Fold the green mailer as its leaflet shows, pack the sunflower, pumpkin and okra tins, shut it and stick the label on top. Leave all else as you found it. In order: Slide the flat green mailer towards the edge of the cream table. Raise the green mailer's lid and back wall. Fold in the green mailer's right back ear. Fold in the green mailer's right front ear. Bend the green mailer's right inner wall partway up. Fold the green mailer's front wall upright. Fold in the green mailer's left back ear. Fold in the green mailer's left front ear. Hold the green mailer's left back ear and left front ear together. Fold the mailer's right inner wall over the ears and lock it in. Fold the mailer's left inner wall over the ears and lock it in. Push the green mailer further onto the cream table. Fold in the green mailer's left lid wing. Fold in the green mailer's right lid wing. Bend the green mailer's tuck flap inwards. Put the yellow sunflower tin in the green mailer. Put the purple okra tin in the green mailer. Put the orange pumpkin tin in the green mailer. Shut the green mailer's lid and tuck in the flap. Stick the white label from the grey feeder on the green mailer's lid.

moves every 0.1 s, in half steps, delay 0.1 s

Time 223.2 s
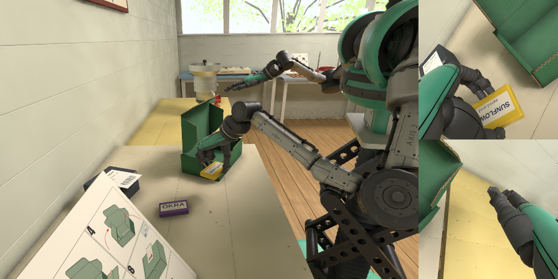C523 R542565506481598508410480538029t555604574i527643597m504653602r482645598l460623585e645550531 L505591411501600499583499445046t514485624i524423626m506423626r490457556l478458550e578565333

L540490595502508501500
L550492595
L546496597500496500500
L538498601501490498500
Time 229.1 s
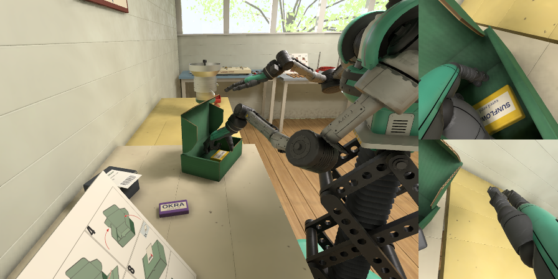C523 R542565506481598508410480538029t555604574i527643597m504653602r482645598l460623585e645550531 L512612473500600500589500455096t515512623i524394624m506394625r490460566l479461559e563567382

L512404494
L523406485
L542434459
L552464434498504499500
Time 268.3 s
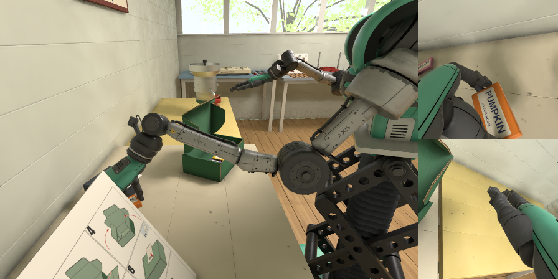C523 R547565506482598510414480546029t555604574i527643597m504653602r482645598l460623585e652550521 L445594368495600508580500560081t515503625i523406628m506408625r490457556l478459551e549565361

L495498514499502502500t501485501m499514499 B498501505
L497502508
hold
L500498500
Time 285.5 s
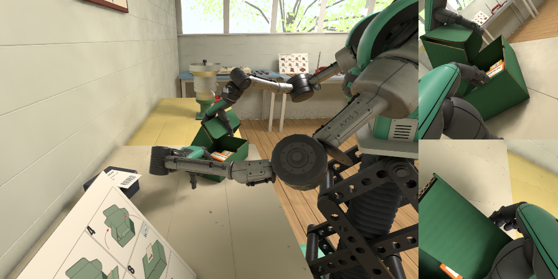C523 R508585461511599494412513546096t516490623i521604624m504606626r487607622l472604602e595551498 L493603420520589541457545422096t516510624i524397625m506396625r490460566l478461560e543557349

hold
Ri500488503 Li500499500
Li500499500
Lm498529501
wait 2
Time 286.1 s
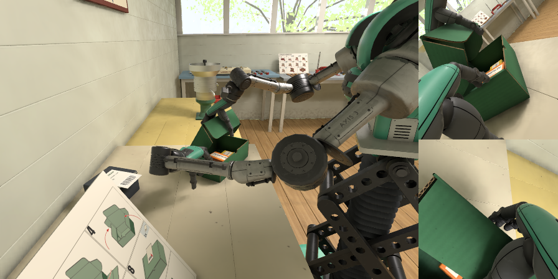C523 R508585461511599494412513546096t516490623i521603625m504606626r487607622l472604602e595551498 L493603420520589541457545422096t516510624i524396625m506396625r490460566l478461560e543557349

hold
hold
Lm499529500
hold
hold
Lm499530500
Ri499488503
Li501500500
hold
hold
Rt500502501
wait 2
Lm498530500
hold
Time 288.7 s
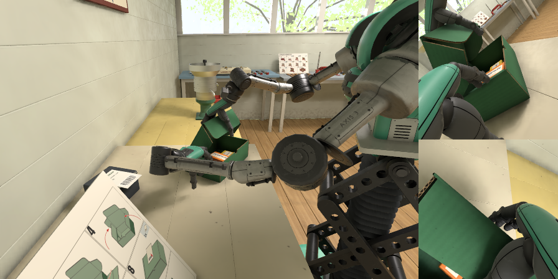C523 R508585461511599494412513546096t515490622i521603625m504606626r487607622l472604602e595551498 L493603420520589541457545422096t516510624i524397625m506396625r490460566l478461560e543557349

Li500505501
hold
hold
hold
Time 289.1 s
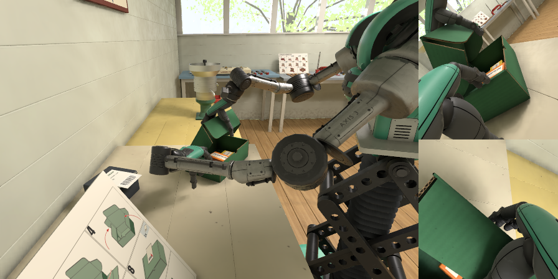C523 R508585461511599494412513546096t516490622i521603625m504606626r487607622l472604602e595551498 L493603421520589541457545422096t516510624i524399625m506397625r490460566l478461560e543557349

Li500505501
hold
Li499506502m499528500
Ri499488503 Li499508502
Lm499527500
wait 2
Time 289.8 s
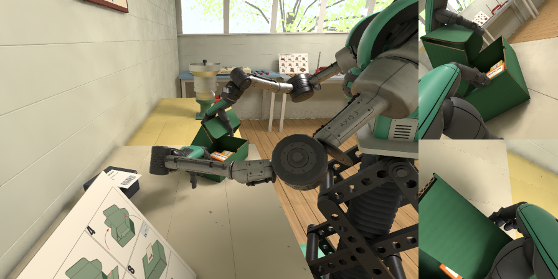C523 R508585461511599494412513546096t515490622i521604625m504606626r487607622l472604602e595551498 L493603421520589541458545422096t516510624i523400626m506397625r490460566l478461560e543557349

Li500508502
Lm499526500
hold
hold
Lm498525501
hold
hold
Lm499525500
Lm499524500
Li499507501
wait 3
Lm499523500
Ri500488503 Li500508502
Li500509502
Rt499502501 Lm499522501
Li500510502
hold
hold
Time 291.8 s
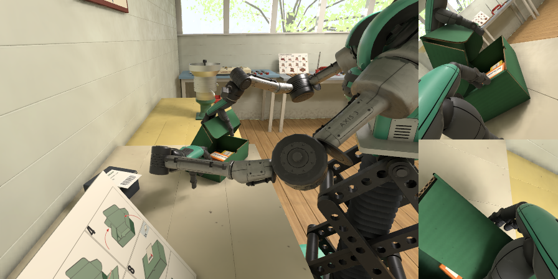C523 R508585461511599494412513546096t515489622i521603625m504606626r487607622l472604602e595551498 L493603421520589541458545422096t516510624i523400626m506397625r490460566l478461560e543557349

hold
Ri500489502 Li499510502m499521501
hold
hold
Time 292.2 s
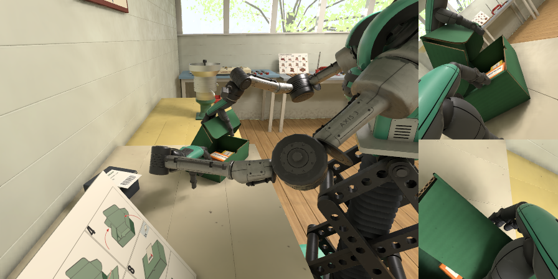C523 R508585461511599494412513546096t515489623i521603625m504606626r487607622l472604602e595551498 L493603420520589541458545422095t516510624i523401626m506397625r490460566l478461560e543557349

hold
Rt499503500i500488502 Li500510502m499520501
Ri500488503
hold
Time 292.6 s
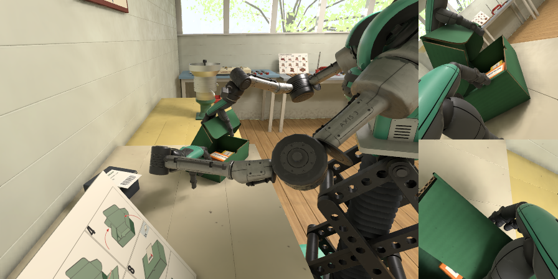C523 R508585461511599494412513546096t515490623i521603625m504606626r487607622l472604602e595551498 L493603420520589541458545422095t516510624i523401626m506397625r490460566l478461560e543557349

Rt499503501i500487503
Ri500488503
Rt499503501 Lm498519501
hold
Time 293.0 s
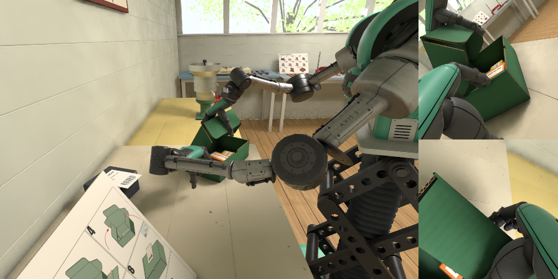C523 R508585461511599494412513546096t515490623i521603625m504606626r487607622l472604602e595551498 L493603420520589541458545422095t516510624i523401626m506397625r490460566l478461560e543557349

hold
hold
hold
Lm499518501
hold
hold
hold
hold
Lm499518501
Lm499517501
hold
hold
hold
hold
hold
hold
hold
Lm498517501
hold
Lm498516501
hold
Lm499516501
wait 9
R503490500494504491500
R506472499492510484500
R506458499490510483500
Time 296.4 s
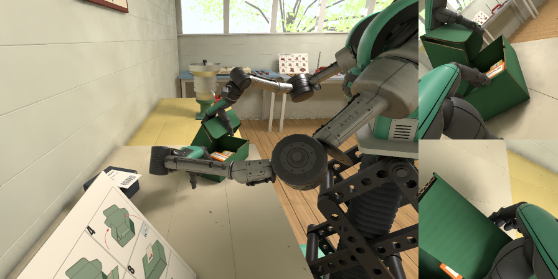C523 R508584461513599493413515547096t516490623i521604625m504606626r487607622l472604602e594551497 L493603420520589541458545422096t516510624i523400626m506396625r490460566l478461560e543557349

R507454497492510484500e477470501 Lm498517502
R508452496492506487500e477462508
R506450495494502488500e480464508
R504448495e481464509
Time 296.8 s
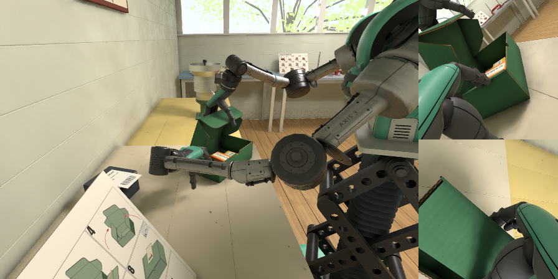C523 R511575460522597486419526552096t515490623i521603625m504606626r487607622l472604602e590545497 L493603420520589541458545422096t516510624i523400626m507395625r490460566l478461560e543556349

R500452497496500495500e483462513 Lm498519502
R498470499i500491502e490474510 Lm498519501
Rt501500500i500496500
Rt500496500i500499500 Li500510502
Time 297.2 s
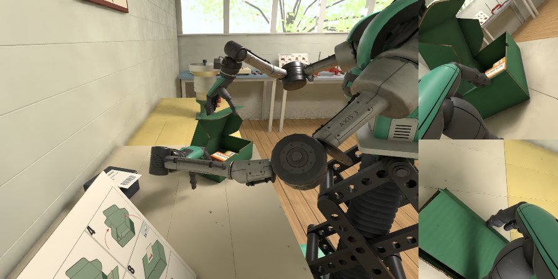C523 R512565459525595483420530552093t515493623i521594627m504606626r487607622l472604602e587539499 L493603420520589541458545421096t516510624i523400626m506395625r490460566l478461560e543556349

R496502502t500495500i500501500 Lm498520501
Ri500501500
Ri500501500
Ri500502499 Lm499520501
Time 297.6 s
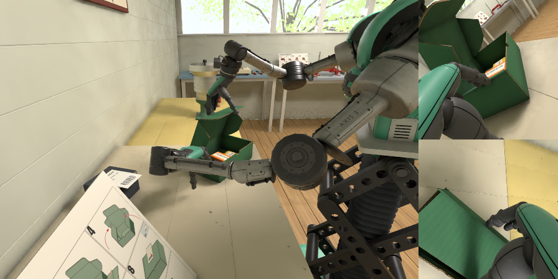C523 R512565459526595483420531551096t515488623i521595627m504606626r487607622l472604602e587538499 L493603420520589541458545421096t516510624i523401626m506395625r490460566l478461560e543556349

R494504501i500503499 Li501509502
Lm499521501
hold
hold
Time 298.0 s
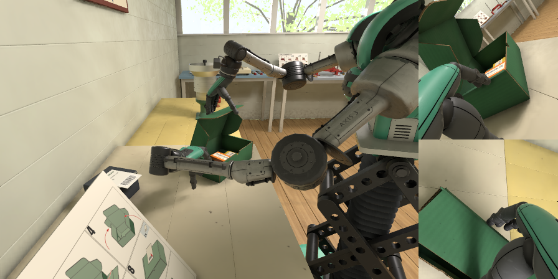C523 R512565459526595483420531551096t515488623i521598626m504606626r487607622l472604602e587538499 L493603420520589541458545421096t516510624i523401626m506395625r490460566l478461560e543556349

Li501508502
Ri499499500
Li501507501m498522501
Li501505501
Ri500498501 Li501504501
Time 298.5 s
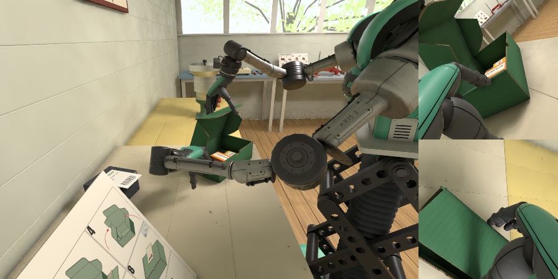C523 R512565459526595483420531551096t515488623i520599626m504606626r487607622l472604602e587538499 L493603420520589541458545421095t516510624i523403627m506396625r490460566l478461560e543556349

Li501501500
Li501500500
Ri501500500 Li501500500m498522501
Li501498500
Ri500501499 Li501497499
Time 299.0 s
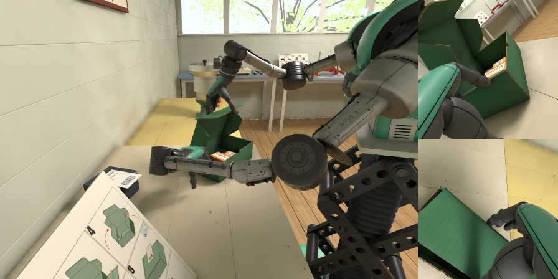C523 R512565459525595483420531551096t515488623i520598626m504606626r487607622l472604602e587538499 L493603420520589541458545421095t516510624i523402627m506395625r490460566l478461560e543556349

Ri500502499 Li502497499m498523501
Li502497499
Lm499525500
Ri500499500 Li502497499
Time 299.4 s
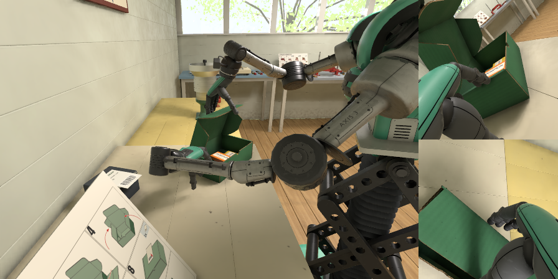C523 R512565459526595483420531551096t515488623i521600625m504606626r487607622l472604602e587538499 L493603420520589541458545421096t516510624i523399626m506394625r490460566l478461560e543556349

hold
Ri500498501 Li502496499m498526501
Ri500497501 Lm498527501
R497502500i500496501 Li502496498m498528500
Ri500496501 Li502495498
Lm498529500
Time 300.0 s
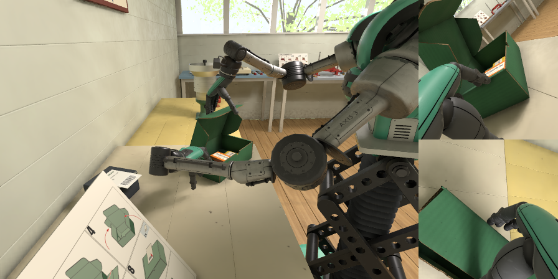C523 R512565459526595483420531551096t515488623i521598626m504606626r487607622l472604602e587538499 L493603420520589541458545421096t516510624i524399626m507393625r490460566l478461560e543556349

Li502492497
Ri500497501 Lm498529500
Ri500498500 Li502491496
Li502490496m498530500
Ri500499500 Li502489496
Ri500498501 Lm498531500
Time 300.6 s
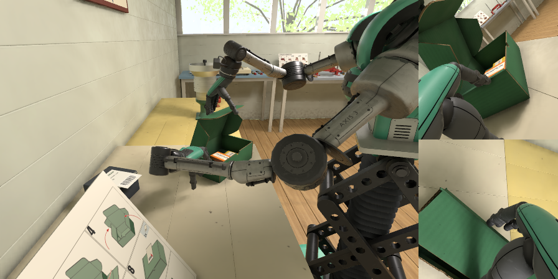C523 R512565459526595483420531551096t515488623i521597626m504606626r487607622l472604602e587538499 L493603420520589541457545421096t516510624i524400626m506394625r490460566l478461560e543556349

Ri500497501 Li502488496
Ri500499500 Li502488495m498532500
Ri500500499 Li502488495
Ri500502499 Li502488496m499533500
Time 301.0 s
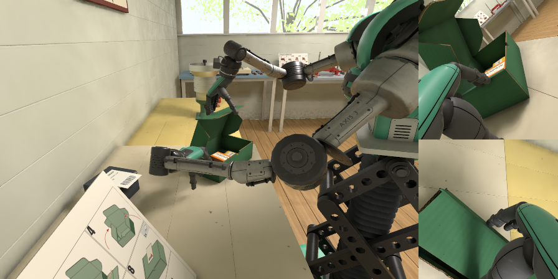C523 R512565459526595483420531551096t515488623i521596627m504606626r487607622l472604602e587538499 L493603420520589541457545422096t516510624i524398625m506394625r490460566l478461560e543556349

Ri500499500 Li500501501m499531500
Ri500498501 Li499507503
Ri500497501 L499528494487498501500i498509504
Ri500497501 Lm499529501
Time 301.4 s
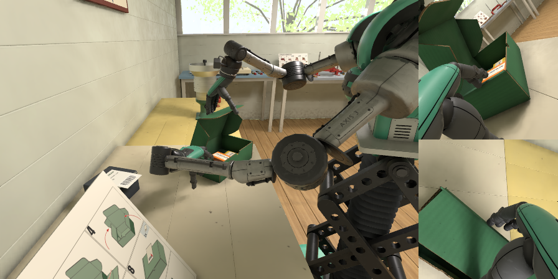C523 R512565459526595483420531551096t515488623i521597626m504606626r487607622l472604602e587538499 L493603421519589541457545422096t516510624i525391623m506397624r490460566l478461560e543557349

Ri500498500
Ri500499500
Ri500501500
Lm499528501
hold
Li500501500
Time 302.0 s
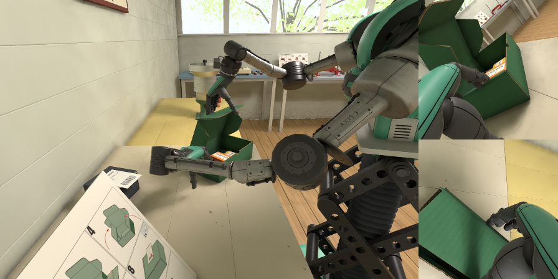C523 R512565459526595483420531551096t515488623i521598626m504606626r487607622l472604602e587538499 L493603420520589541458545422096t516510624i524396625m506396625r490460566l478461560e543557349

Lm500528501
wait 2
Ri500501499
L501530496
hold
Lm499527501
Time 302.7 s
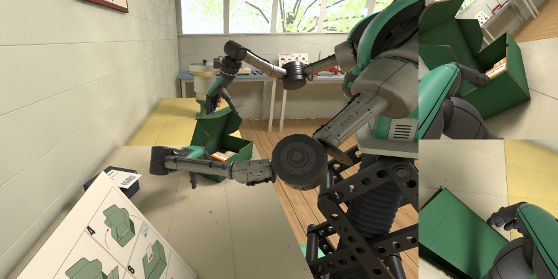C523 R512565459526595483420531551096t515488623i521599625m504606626r487607622l472604602e587538499 L493603421520589541458546422096t516510624i524398625m506397625r490460566l478461560e543557349

Ri499499501 Li500499499
Ri499498501 Li500499499
Ri500497501 Li500499499
Ri500497501 Li500498499
Li500497498
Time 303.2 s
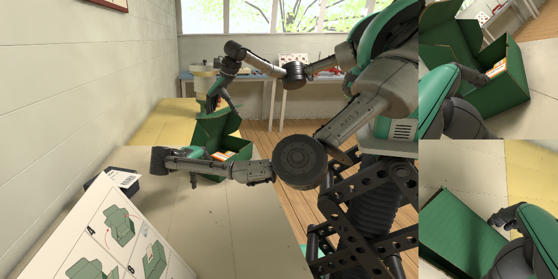C523 R512565459525595483420531551096t515488623i520599626m504606626r487607622l472604602e587538499 L493603420520589541458546422096t516510624i524398625m506397625r490460566l478461560e543557349

Li500496498
Ri500498500 Li500496498
Ri500499500 Li501496498m500526501
Ri500500499 Li501495497
Ri500501500 Li501495497
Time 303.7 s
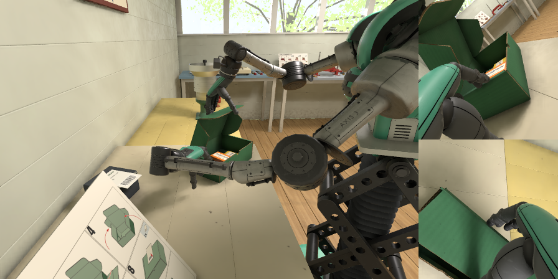C523 R512565459526595483420531551096t515488623i520597626m504606626r487607622l472604602e587538499 L493603420520589541458546422096t516510624i524396625m506396625r490460566l478461560e543557349

Ri501500500 Li500495497
Li500495497
Li500494497
Li500499500
Ri500498500 Li500502501
Ri500499500 Lm499527501
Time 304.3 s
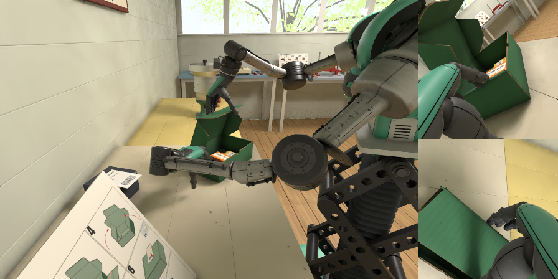C523 R512565459526595483420531552096t515488623i521599626m504606626r487607622l472604602e587538499 L493603420520589541458546422096t516510624i524394624m507396625r490460566l478461560e543557349

hold
hold
Ri500498501
Ri499497501 Li500502501m499526501
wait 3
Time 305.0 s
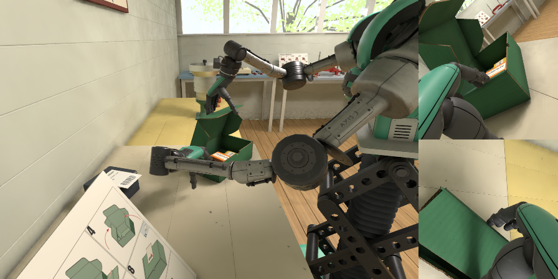C523 R512565459526595483420531551096t515488623i520597626m504606626r487607622l472604602e587538499 L493603420520589541458546422096t516510624i524396625m506396625r490460566l478461560e543557349

Ri500498500
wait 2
Ri500496501
hold
Li499502501
Ri500498501
